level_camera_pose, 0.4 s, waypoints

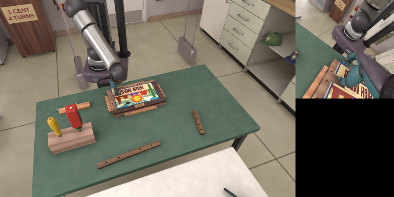R -187 791 821, 0 100 0, -33 0 94, 43, tips 16 18 124, 24 77 125, 6 76 125, -10 43 56, -22 42 51. Base. Camera 1675, 0 73 69, 100 0 0
R453698455500600500467500594043t500500500i500500500m500500500r500500500l500500500 B500500500

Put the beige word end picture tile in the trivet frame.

R454698455500600500467500594029t501514498i499493499m500494499l501500501
